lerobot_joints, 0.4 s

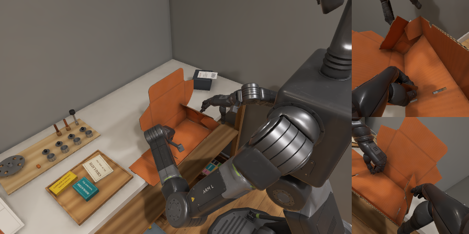R joints 11 30 -41 132 -4 -80 45, 380 -111 930, 23 4 -97, 97 12 23, 95, tips 15 -7 124, 21 105 124, 4 101 125, -12 101 122, -28 101 104. L joints 27 25 -35 88 57 -58 -55, 491 98 839, 29 -1 -96, -24 97 -8, 0, tips 18 -38 124, 23 -50 125, 5 -49 124, -12 -48 121, -27 -50 108. Torso joints 380. Base. Camera -68 613 1639, 53 -56 -64, -75 -66 -5
{"right_j1.pos": 11.0, "right_j2.pos": 30.0, "right_j3.pos": -41.4, "right_j4.pos": 131.9, "right_j5.pos": -3.6, "right_j6.pos": -80.2, "right_j7.pos": 45.1, "right_grip.pos": 99, "right_thumb_x.pos": 14.7, "right_thumb_y.pos": -7.3, "right_thumb_z.pos": 124.5, "right_index_x.pos": 20.9, "right_index_y.pos": 104.9, "right_index_z.pos": 124.5, "right_middle_x.pos": 4.0, "right_middle_y.pos": 100.7, "right_middle_z.pos": 125.3, "right_ring_x.pos": -12.4, "right_ring_y.pos": 100.9, "right_ring_z.pos": 121.6, "right_little_x.pos": -27.8, "right_little_y.pos": 100.7, "right_little_z.pos": 104.3, "left_j1.pos": 27.2, "left_j2.pos": 24.8, "left_j3.pos": -35.4, "left_j4.pos": 87.7, "left_j5.pos": 57.1, "left_j6.pos": -58.1, "left_j7.pos": -55.4, "left_grip.pos": 0, "left_thumb_x.pos": 17.5, "left_thumb_y.pos": -38.2, "left_thumb_z.pos": 123.9, "left_index_x.pos": 22.6, "left_index_y.pos": -50.1, "left_index_z.pos": 125.5, "left_middle_x.pos": 5.0, "left_middle_y.pos": -49.2, "left_middle_z.pos": 124.2, "left_ring_x.pos": -11.7, "left_ring_y.pos": -47.8, "left_ring_z.pos": 120.6, "left_little_x.pos": -26.9, "left_little_y.pos": -49.6, "left_little_z.pos": 108.3, "t1.pos": 379.9, "forward.pos": 0.0, "left.pos": 0.0, "turn_left.pos": 0.0}

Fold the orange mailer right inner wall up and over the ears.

{"right_j1.pos": 6.7, "right_j2.pos": 25.9, "right_j3.pos": -45.1, "right_j4.pos": 128.6, "right_j5.pos": -19.8, "right_j6.pos": -77.3, "right_j7.pos": 51.4, "right_grip.pos": 55, "right_thumb_x.pos": 15.8, "right_thumb_y.pos": 23.8, "right_thumb_z.pos": 126.3, "right_index_x.pos": 20.8, "right_index_y.pos": 84.6, "right_index_z.pos": 127.7, "right_middle_x.pos": 4.0, "right_middle_y.pos": 91.4, "right_middle_z.pos": 125.5, "right_ring_x.pos": -12.4, "right_ring_y.pos": 95.5, "right_ring_z.pos": 121.6, "right_little_x.pos": -27.8, "right_little_y.pos": 96.3, "right_little_z.pos": 106.8, "left_j1.pos": 26.8, "left_j2.pos": 24.2, "left_j3.pos": -36.1, "left_j4.pos": 85.1, "left_j5.pos": 57.2, "left_j6.pos": -57.4, "left_j7.pos": -57.0, "left_grip.pos": 0, "left_thumb_x.pos": 19.3, "left_thumb_y.pos": -67.5, "left_thumb_z.pos": 110.4, "left_index_x.pos": 19.6, "left_index_y.pos": -33.8, "left_index_z.pos": 117.2, "left_middle_x.pos": 4.7, "left_middle_y.pos": -44.7, "left_middle_z.pos": 121.7, "left_ring_x.pos": -12.1, "left_ring_y.pos": -46.1, "left_ring_z.pos": 120.2, "left_little_x.pos": -27.0, "left_little_y.pos": -49.6, "left_little_z.pos": 108.3, "t1.pos": 379.3, "forward.pos": 0.0, "left.pos": 0.2, "turn_left.pos": 0.0}
